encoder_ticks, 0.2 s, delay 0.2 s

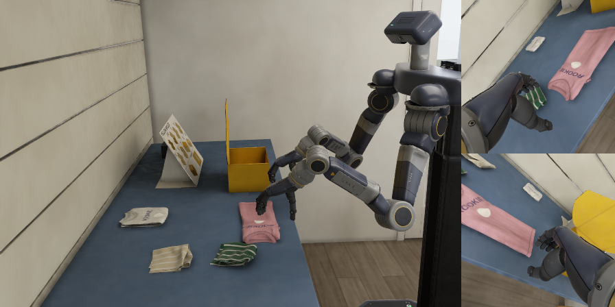R joints 32 29 -67 110 -3 -86 43, 497 -99 100, 14 -1 -99, 99 -7 14, 50, tips 15 15 125, 21 79 126, 4 80 126, -13 80 121, -28 82 110. L joints 40 35 -30 95 39 -86 -23, 544 258 134, 8 -4 -100, -91 42 -9, 84, tips 15 3 124, 21 -96 125, 4 -97 125, -12 -97 122, -28 -98 106. Torso joints 578. Base. Camera 642 1570 728, 3 -96 -29, -100 -2 -4
2415,2378,1287,3295,2011,1064,2542,50,15,15,125,21,79,126,4,80,126,-13,80,121,-28,82,110,2506,2449,1711,3130,2491,1066,1791,84,15,3,124,21,-96,125,4,-97,125,-12,-97,122,-28,-98,106,578,0,0,2048

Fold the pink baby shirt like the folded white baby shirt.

2415,2380,1288,3292,2013,1065,2542,50,15,14,125,21,79,126,4,80,126,-13,80,122,-28,82,109,2505,2450,1710,3127,2490,1067,1791,84,15,3,124,21,-96,125,4,-96,125,-12,-97,122,-28,-98,106,578,63,0,2048
